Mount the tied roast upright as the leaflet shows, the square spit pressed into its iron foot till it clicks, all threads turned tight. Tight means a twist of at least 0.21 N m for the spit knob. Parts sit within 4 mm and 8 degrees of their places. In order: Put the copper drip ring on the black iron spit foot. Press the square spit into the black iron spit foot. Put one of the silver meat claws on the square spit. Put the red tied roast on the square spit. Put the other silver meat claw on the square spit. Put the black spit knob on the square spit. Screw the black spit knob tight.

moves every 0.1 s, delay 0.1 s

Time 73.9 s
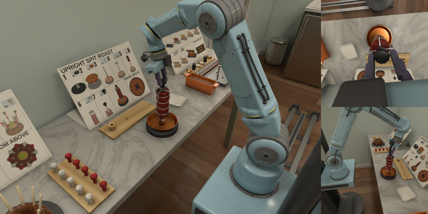C537 R510618459524596487450500413037e542538404

R499500500501499502500
R497500503505495511500
R496500505511490522500
R495500504509478521500
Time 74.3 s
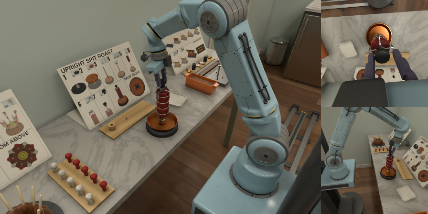C537 R509619459518598490453500412038e545537403

R493499501503462510500
R490500500501451503500
R492500497501446501500
R493499495500445500500
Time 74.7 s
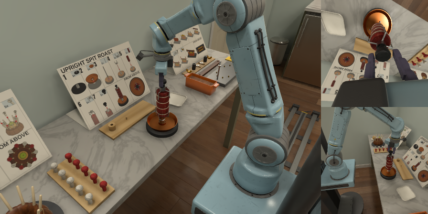C537 R506619460500600500503500400038e553533402

R493500494500444500500
R494501493500444500500
R497500492500444500500
R498500492500446500500
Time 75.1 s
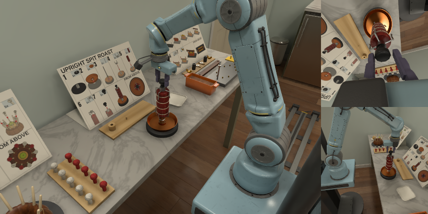C537 R504619458500600500577500436038e555533404

R501500491500446501500
R502499491500446501500
R504500492500446500500
R505500493500448500500
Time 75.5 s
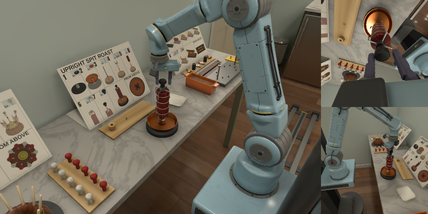C537 R504618454500600500599501513038e558532405

R506500494500449500500
R507500496501449500500
R507500497501449500500
R508500498500450500500
